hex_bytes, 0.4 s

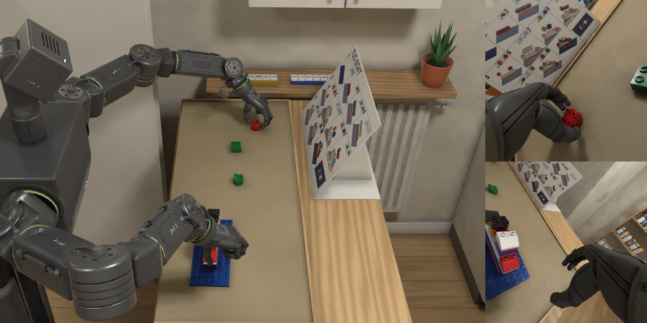R -28 1009 896, 0 100 0, 92 0 40, 50, tips 12 7 104, 20 70 106, 5 70 105, -9 34 55, -18 33 50. L 59 1141 1583, 0 100 -1, -96 0 29, 40, tips 13 -13 104, 20 -65 105, 5 -66 105, -8 -34 55, -18 -32 50. Base. Camera 1172, 1 64 77, 100 -1 0

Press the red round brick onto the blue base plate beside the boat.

8008008008008008006098008008008008008008008008008008008008008008007FC7F78178097EC808AC68027C48008008518007FF852800800800800800800800800800800
